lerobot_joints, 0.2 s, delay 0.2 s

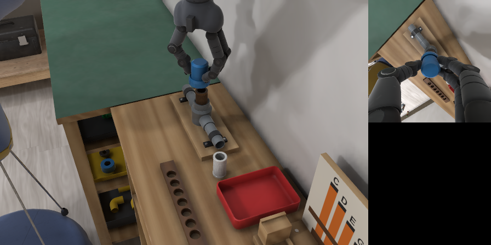R joints -32 136 37 127 -62 25 -141, 599 -314 958, 0 0 -100, 53 -85 0, 30, tips 0 -27 176, 15 26 178, -15 25 178. Torso joints 533. Camera 152 -950 1466, 40 64 -66, 83 -56 -3
{"j1.pos": -32.4, "j2.pos": 135.6, "j3.pos": 36.8, "j4.pos": 127.5, "j5.pos": -61.7, "j6.pos": 25.3, "j7.pos": -141.1, "grip.pos": 20, "thumb_x.pos": 0.0, "thumb_y.pos": -27.0, "thumb_z.pos": 175.8, "index_x.pos": 15.2, "index_y.pos": 25.9, "index_z.pos": 177.7, "middle_x.pos": -15.2, "middle_y.pos": 24.9, "middle_z.pos": 177.8, "t1.pos": 532.9}

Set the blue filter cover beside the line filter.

{"j1.pos": -32.6, "j2.pos": 133.2, "j3.pos": 40.2, "j4.pos": 131.0, "j5.pos": -64.4, "j6.pos": 25.0, "j7.pos": -97.7, "grip.pos": 10, "thumb_x.pos": 0.0, "thumb_y.pos": -5.5, "thumb_z.pos": 167.7, "index_x.pos": 15.2, "index_y.pos": 8.8, "index_z.pos": 171.7, "middle_x.pos": -15.2, "middle_y.pos": 8.4, "middle_z.pos": 171.6, "t1.pos": 533.2}
